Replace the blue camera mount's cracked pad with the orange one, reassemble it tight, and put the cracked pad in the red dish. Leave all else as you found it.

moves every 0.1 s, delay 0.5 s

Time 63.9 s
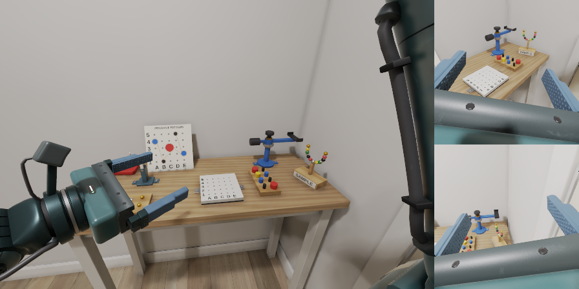C525 R600490314503507600597477498110e527477280 L474545318568506573571521432110e385584244 E478525

hold
R500498500 L500498500
R500492500e500492500 L500492500e500492500
R500484500e500483500 L500484500e500484499
R500477500e500478500 L500477500e500478500
R500473500e499478499 L500474500e500475503
R500474500e499479499 L500474500e500476503
R500478500e500479500 L500478500e500479501
R500480500e500479500 L500480500e500480500
R500481500e500479500 L500481500e500480499
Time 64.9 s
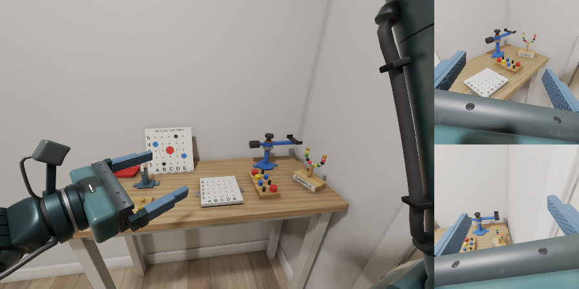C525 R600489314503507600597477498110e527477280 L474545318568506573571521432110e385584245 E478525

R500480500e500479500 L500480500e500480500
R500479500e500479500 L500479500e500479500
R500481500e501479501 L500481500e500480499
R500487500e501480501 L500487500e500484496
Re501489501
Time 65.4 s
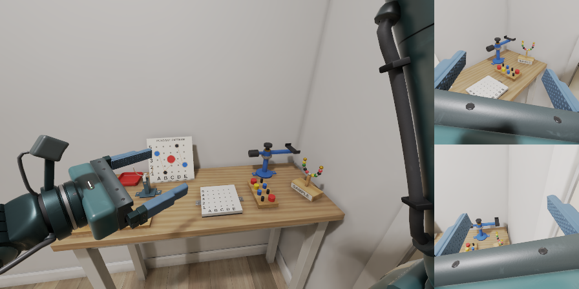C525 R600488314503507600597477498110e527477280 L474544318568506573571521432110e385583245 E478525

R500499500 L500499500
hold
hold
hold
hold
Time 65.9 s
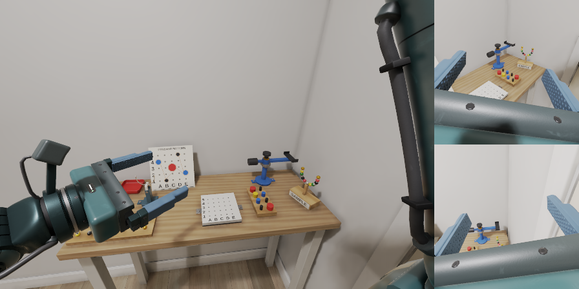C525 R600490314503507600597476498110e527477281 L474546318568506573571521432110e385585244 E478525

Re503503509
Re506506518
R500501501499500500460e506508521 L499500500499500500460
R495502503497501498460e497509518 L495502501496498500460
R489503507493502496460 L488505502492496501460
R477506515486505492463 L477510503484493502466
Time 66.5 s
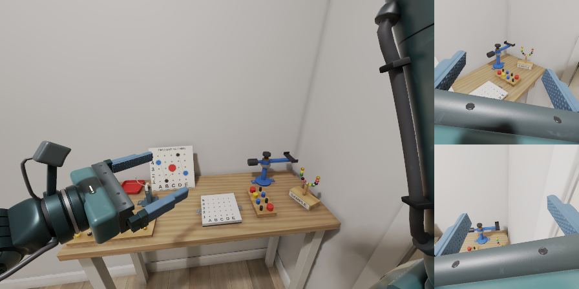C525 R600490314503507600597477499110e527477282 L474545318568506573571521432110e385584244 E478525

R468510522480507488500 L466516504477490502500
R462514526476509484500 L458519505472486503500
R460517528474510482500e451566527 L453521504469483504500
R462521530474511481500e461576529 L451521504469480504500
R466526533476512479500e472584528 L449521504471476505500
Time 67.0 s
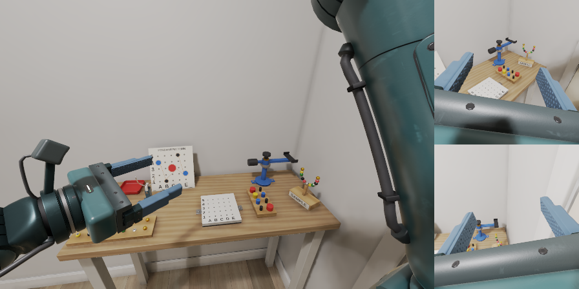C525 R597491316506515599596473498083e521485292 L471547319565514575573515434082e383581244 E478525

R470531535478512477500e482588522 L447521504473473506500
R475535536481512476500e492592516 L446520503476470507500
R480537536484511474500e508596514 L449518502480470508500
R485537537487509472500e528597514 L456515501484473508500
R488537539489506469500e540594506 L465512501488478507500
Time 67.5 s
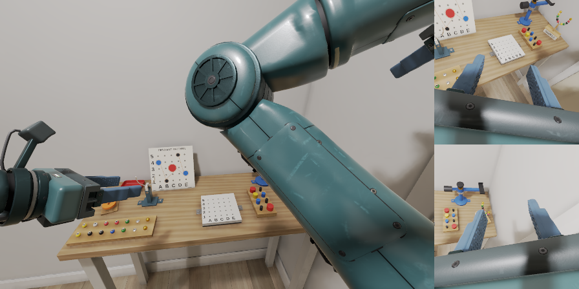C525 R577500331534550580582443500060e498521306 L447557321540557572590490458062e377568243 E478525

R489537542491503466500e539587491 L475509501492484505500
R489534543495499463500e539577479 L484504500495490504500e499489502
R488531545498495462500 L493502500
R485528546501490462500
R479525546503484463500 L501500500
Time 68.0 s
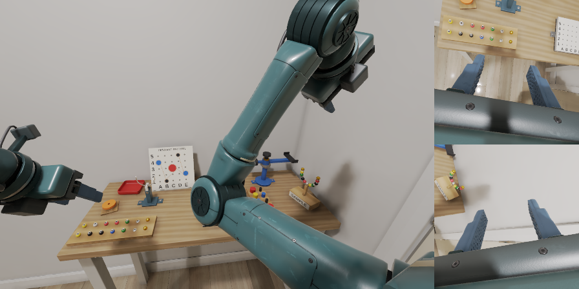C525 R565519350573543554547412508060e506571313 L421567322498584555599495512062e377560247 E478525

R472522543504479465500
R465519539504475468500
R457518535505472470500
R451516529505469472500e558506492
R446515522504466474500
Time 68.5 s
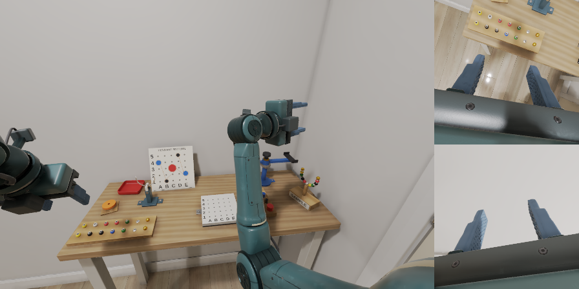C525 R559534371583496556486402513060e524601303 L415569322488587548597500524062e377557248 E478525

R441513514503465476500
R437512506502464478500
R434512498501463480500
R433512490499462480500e517488510
R434513484497463480500e497495509
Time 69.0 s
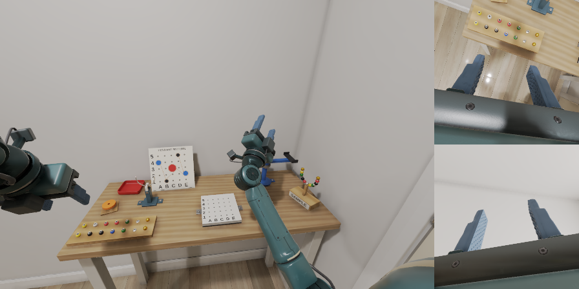C525 R535546392526450583431430479060e560612293 L416569322488587548597500524062e377557248 E478525

R434513477496463480500e494492514
R435513471494464479500e503479525
R439512467494466477500e509468533
R443514463492469474500e504462537
R447515461491472472500e496460537
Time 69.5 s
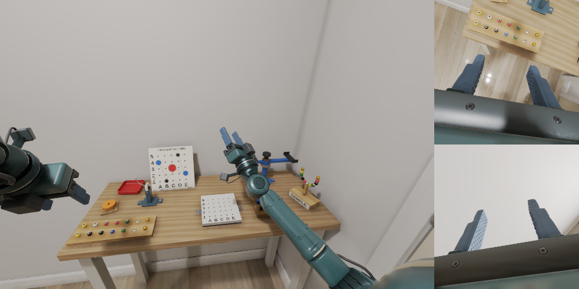C525 R501555392450454574440457433060e570607296 L416569322488587548597500524062e377557248 E478525

R453515462491476469500
R460515464492481466500
R467514468494487463500
R473513473497494462500
R480508481501501463500
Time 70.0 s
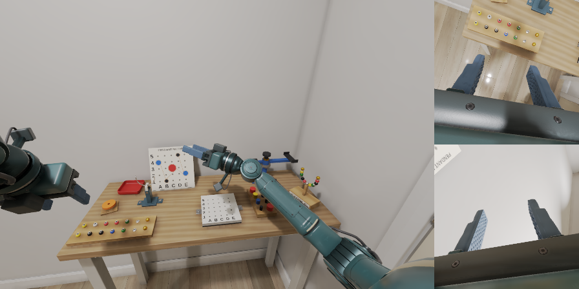C525 R468565375405495530474464411060e571592312 L416569322488587548597500524062e377557248 E478525

R487502490506508464500
R494496499511515466500
R498492505515519469500
R501490506515518473500
R501490505513515478500e466462496 Le500499500
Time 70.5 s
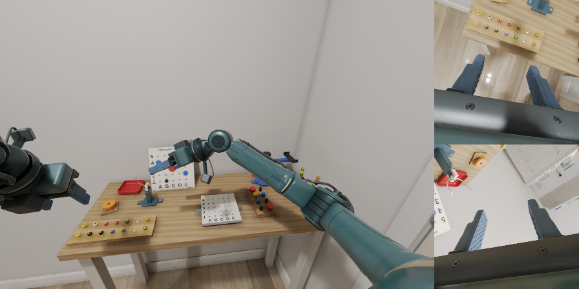C525 R449573358418558505473469409060e555569328 L416569322488587548597500524062e377557248 E478525

R501493503509511485500
R501496502505506491500
R501499501502502496500 L500500500
hold
hold
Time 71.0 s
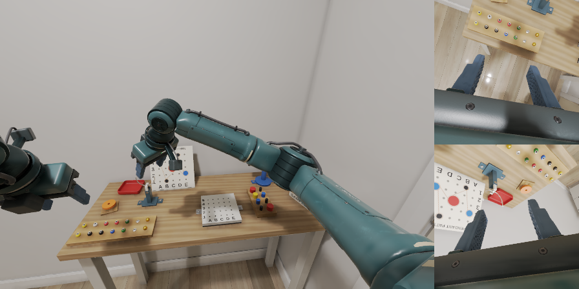C525 R447570358467586538442514420060e534546330 L416569322488587548597500524062e377557248 E478525

hold
B504499494
B513497483
B524493468
B535490455
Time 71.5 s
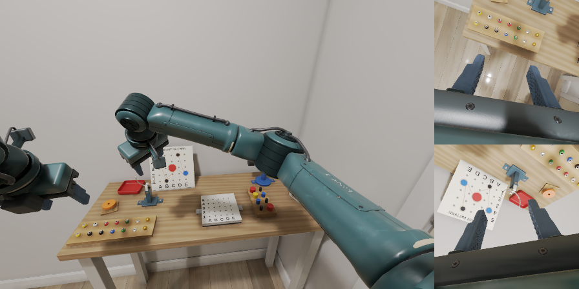C525 R447568359481586547438526426060e530542329 L415569322488587548597500524062e376557248 E478525

B543487444
B550484434
B554482429
B555482426
B555482426
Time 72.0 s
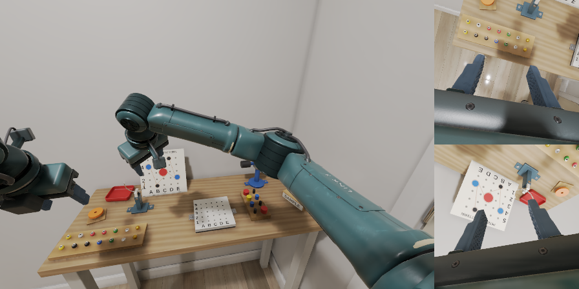C525 R447569359481586547438526426060e531542329 L415569322488587549597500524062e377557248 E478525

B552483430
B548485436
B541487445
B533490456
B523493469
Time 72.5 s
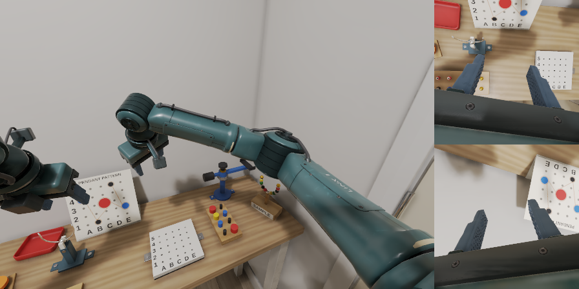C525 R447569359481586547438526426060e531542329 L416569322488587548597500524062e377557248 E478525

B512497483
hold
hold
hold
hold
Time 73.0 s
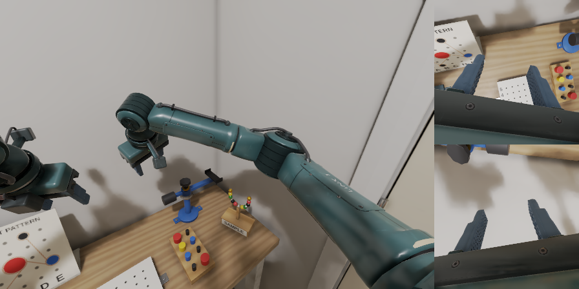C525 R447569359481587546438526426060e530542328 L415569322488587548597500524062e376557247 E478525

hold
E508502
E530508
E562516
E596524
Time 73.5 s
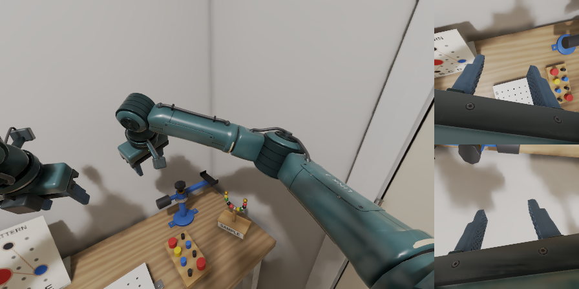C525 R447569359481586547438526426060e530542329 L415569322488587548597500524062e376557248 E478525

E623531
E636535
E634534
E619530
E590523
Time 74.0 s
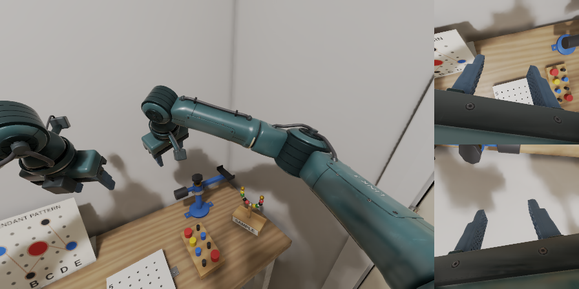C528 R476567367491586550424526441060e551541320 L437568338498587550600500503062e383556273 E490528

E554514
hold
hold
hold
hold
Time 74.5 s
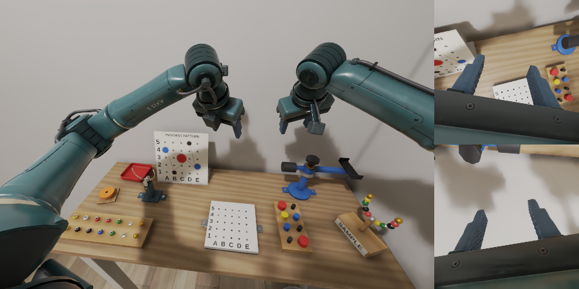C538 R567564352524586545403526500060e597537269 L518564353529587540581500441062e436552336 E528538

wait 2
R503503498498502502494
R508507496496505505500
R515514494493510510500
R522519491491514513500
R527523488487517515500
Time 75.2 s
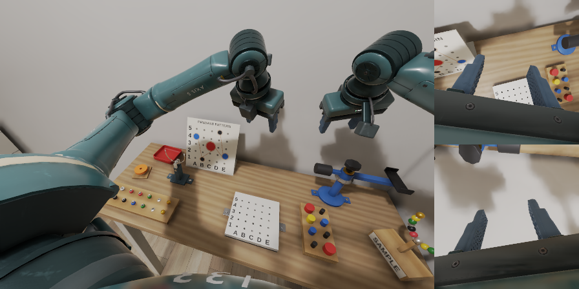C539 R578563346527586542404526509060e600537260 L530563351533587538575500434062e446551341 E533539

R530525487485520517500
R527523488485519515500
R524521489487517512500
R517514492490512508500
R511509495494507505500
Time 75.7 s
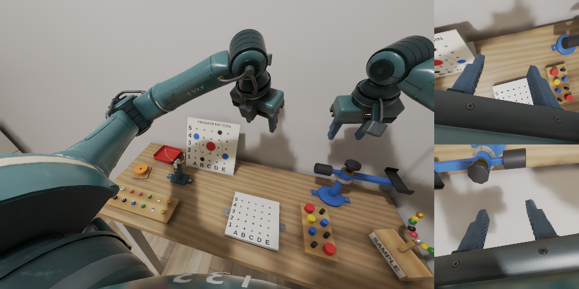C539 R587571342517596524404511526054e601540260 L530563351533587538575500434062e446551341 E533539

R505503498497503502500
R501501500499501500500
hold
hold
R499502500
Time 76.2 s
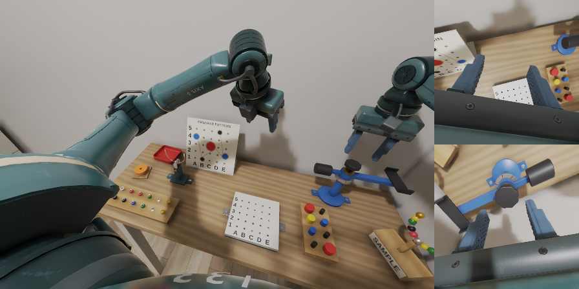C539 R598580337501600501413500549054e598542263 L530563351533587538575500434062e446551341 E533539

R498505499
R497509498
R496512498
R496514499
R497515500
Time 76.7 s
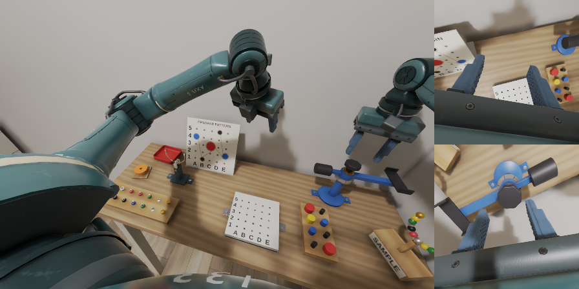C539 R598581337500600500414500550054e597542263 L530563351533587538575500434062e446551341 E533539

R498514500
R499512499
R500507500
R500504500
R500502500
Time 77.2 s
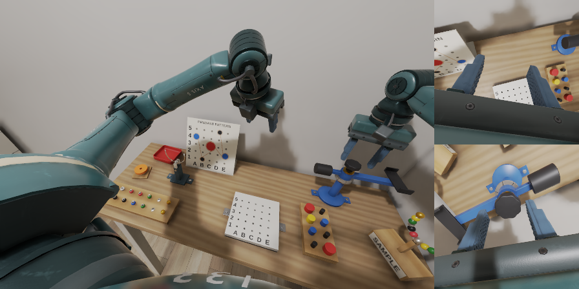C539 R596587336500600500414500550054e598546262 L530563351533587538575500434062e446551341 E533539

hold
R500500500500500500477
hold
R500500500
hold
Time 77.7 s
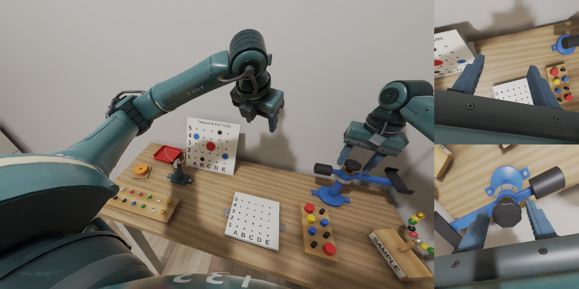C539 R596591336500600500414500550054e598548262 L530563351533587538575500434062e446551341 E533539

hold
hold
hold
R501500500500500500490
hold
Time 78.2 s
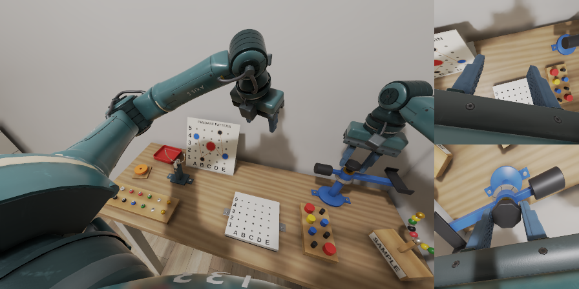C539 R596591336500600500414500550038e598548262 L530563351533587538575500434062e446551341 E533539

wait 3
R501500500500480500500
R501501500500459500500e502494498
R501501500500450500500
R501501500500450500500
R501501500500449500500
R501501500500449500500
R501501500501449500500
R501501500501450500500
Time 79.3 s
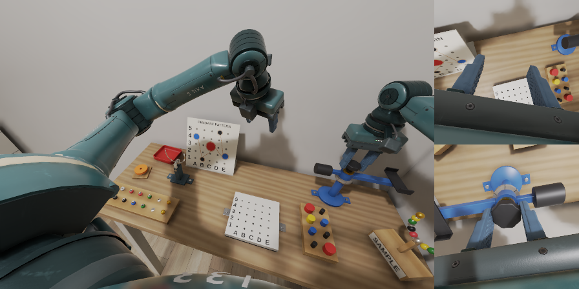C539 R596591336500600500400500505038e598547262 L530563351533587538575500434062e446551341 E533539

R501501500500450500500
R501501500500450500500e501495499
R501501500500450500500
R501501500500450500500
R501501500501449500500
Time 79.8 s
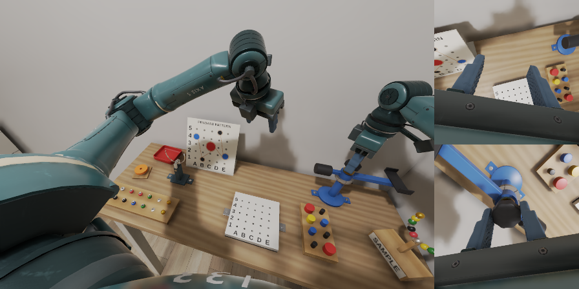C539 R596591336500600500437500423038e599546262 L530564351533587538575500434062e446552341 E533539

R501501500501449500500
R501501500501450500500
R501501500501453500510
R501501500501473500509
R500500500501497500500
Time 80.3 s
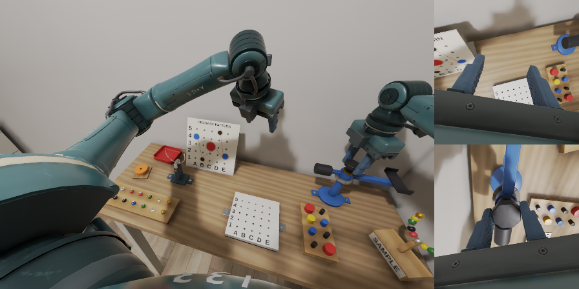C539 R596591336500600499524500403038e599545262 L530564351533587538575500434062e446552341 E533539

R499499501501524500500e502497498
R499500501500544500500
R500500500500553500500
R499500500500555500500
R500500500500556500500
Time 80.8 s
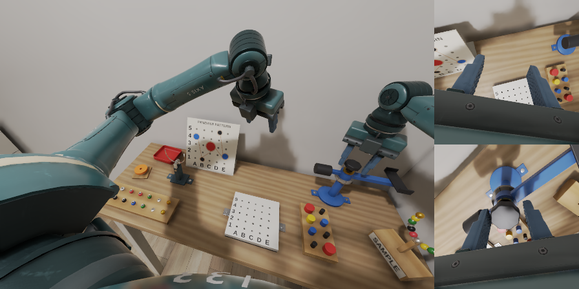C539 R596591336500600500574500433047e599545261 L530564351533587538575500434062e446551341 E533539

R500500500500556501500
R500500500500556501500e500501500
R500500500500556500500
R500500500499555500500
R499500500499555500500
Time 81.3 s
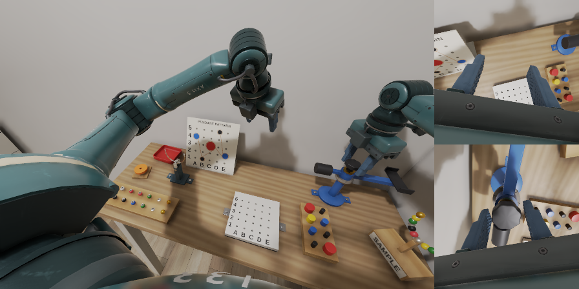C539 R596591336500600500490500400047e599545262 L530563351533587538575500434062e446551341 E533539

R500500500500555500500e500500501
R500500500500555500500
R501500500500556500500
R500500500500556500500
R500500500500556500500
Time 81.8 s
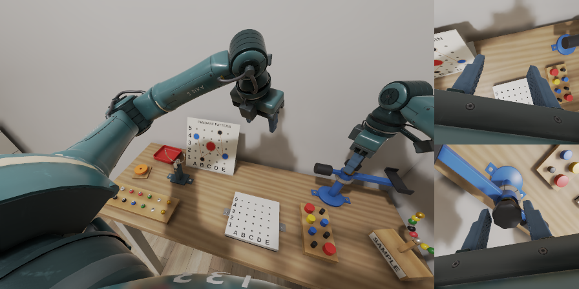C539 R596591336500600500410500457047e598547262 L530563351533587538575500434062e446551341 E533539

R500500500500555500500e500501499
R500500500500555500500
R500500500500556500500
R499501500500555501500
R500500500500555500500
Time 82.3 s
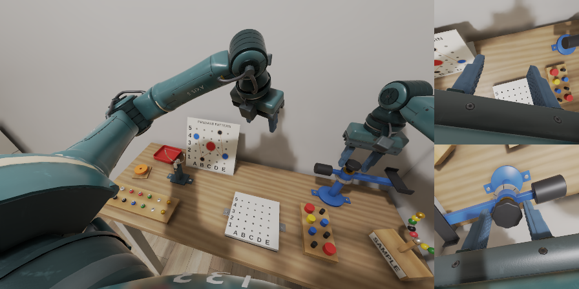C539 R596591336500600500416500555047e598548262 L530563351533587538575500434062e446551341 E533539

R500500500500556500500e500501500
R500500500500555500500
R500500500500555500500
R500500500500552500484
R500500500500535500500
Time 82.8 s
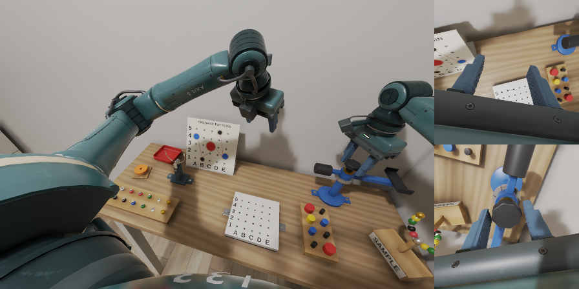C539 R596591336500600500503500600047e597550262 L530563351533587538575500434062e446551341 E533539

R500500500500513500500
R500500500500482500500
R500500500500457500500
R500500500500446500500e503494498
R500500500500444500490
